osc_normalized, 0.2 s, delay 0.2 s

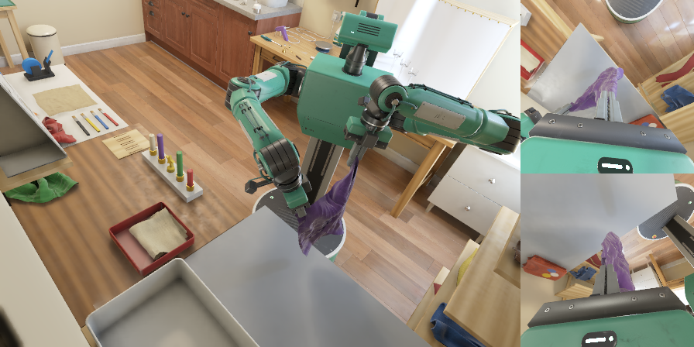R 716 8 1101, -23 39 -89, -82 -57 -4, 2. L 553 93 1188, 12 -6 -99, -24 97 -9, 2. Base. Camera 1306 21 1727, -72 -17 -67, -35 92 14

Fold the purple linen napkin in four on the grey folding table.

[0.030, -0.107, 0.039, -0.087, -0.099, 0.146, 0.99, -0.016, -0.096, -0.061, 0.030, 0.000, -0.197, 1.00, 0.000, 0.000, 0.000]
